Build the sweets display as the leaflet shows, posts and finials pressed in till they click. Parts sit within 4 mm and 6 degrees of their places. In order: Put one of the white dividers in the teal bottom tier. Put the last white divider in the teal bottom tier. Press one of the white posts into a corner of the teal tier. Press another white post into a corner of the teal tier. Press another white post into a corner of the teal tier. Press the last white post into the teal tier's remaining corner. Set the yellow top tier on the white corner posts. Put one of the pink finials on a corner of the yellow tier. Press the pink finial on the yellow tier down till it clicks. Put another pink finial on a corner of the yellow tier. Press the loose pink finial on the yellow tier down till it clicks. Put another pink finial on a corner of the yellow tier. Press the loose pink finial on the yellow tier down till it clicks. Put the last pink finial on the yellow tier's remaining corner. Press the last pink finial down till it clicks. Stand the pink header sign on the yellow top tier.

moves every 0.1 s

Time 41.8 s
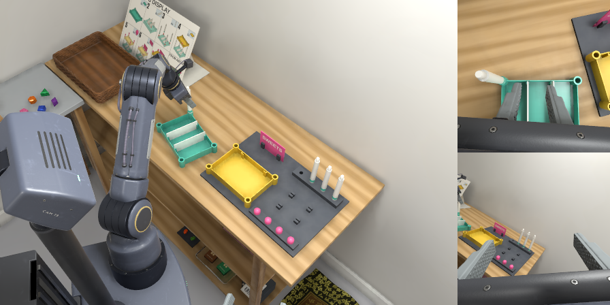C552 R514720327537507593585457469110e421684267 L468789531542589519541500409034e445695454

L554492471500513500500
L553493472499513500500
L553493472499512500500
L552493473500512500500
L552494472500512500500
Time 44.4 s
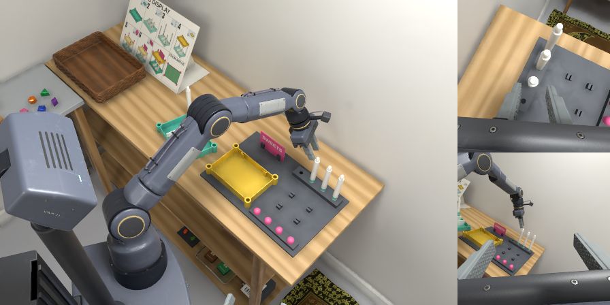C552 R514721327537507593585457469110e421684267 L570788471541589480458500409034e487708440

hold
L498500500
hold
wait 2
L503508498
L507518496
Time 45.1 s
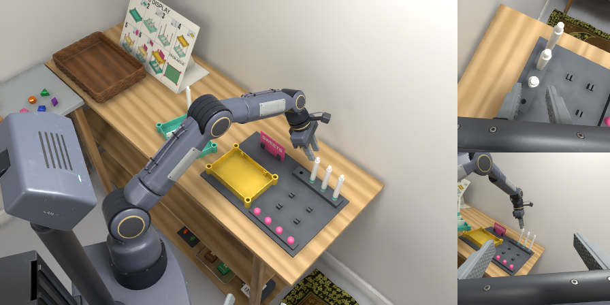C552 R514721327537507593585457469110e421684267 L571791471541589480458500409034e487708440

L510526495501500501500
L510526495
L508526495
L506523496
L505520498
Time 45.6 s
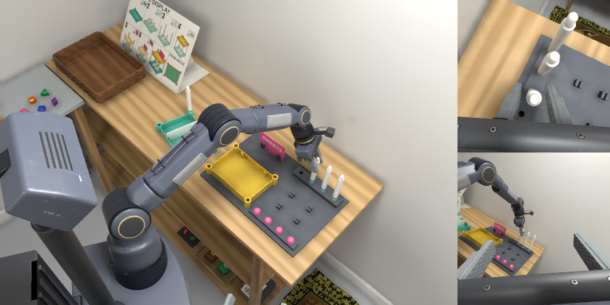C552 R514721327537507593585457469110e421684267 L575804469541589481458500409034e493717440

L504517498
L502511498
hold
hold
L499498499500500499466
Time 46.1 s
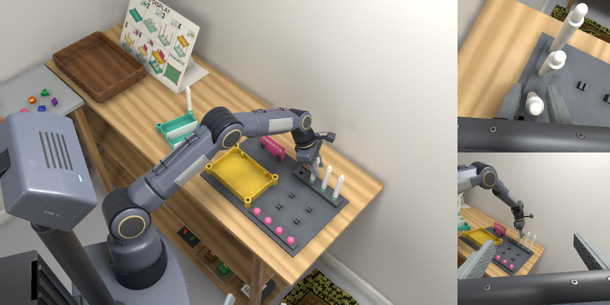C552 R514721327537507593585457469110e421684267 L576808469541589481458500409034e495720441

hold
L499499500500500500500
hold
hold
L499499499
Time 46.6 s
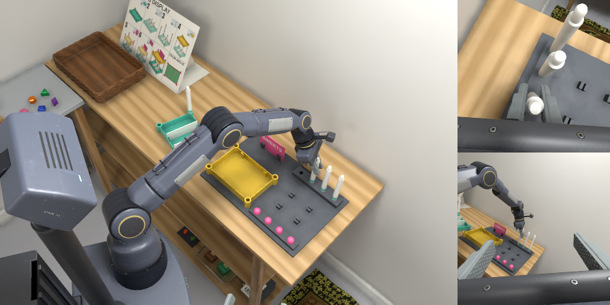C552 R514721327537507593585457469110e421684267 L576808469541589481458500409017e495720441

L499497499
L499487499
L499476500
L495469503500499500500
L488469508500498500500
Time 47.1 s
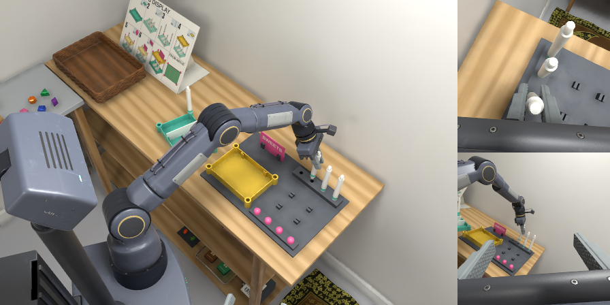C552 R514721327537507593585457469110e421684267 L575799469541589481459500409017e493716440

L474473516500494500500
L462480523500490500500
L453485528500487500500
L450490530500486500500
L448493531500486500500
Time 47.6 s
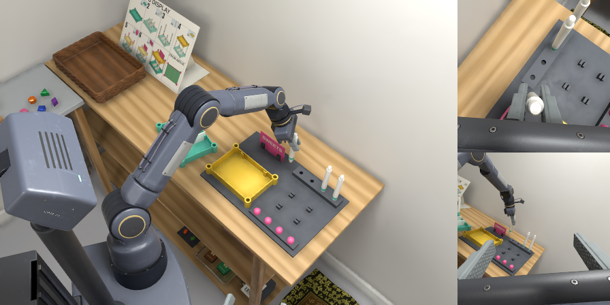C552 R514721327537507593585457469110e421684267 L554790482544589490477500403017e479701441

L449494530500487500500
L449495530500487501500
L449497530500486501500
L448497530500486500500
L447497530500486500500
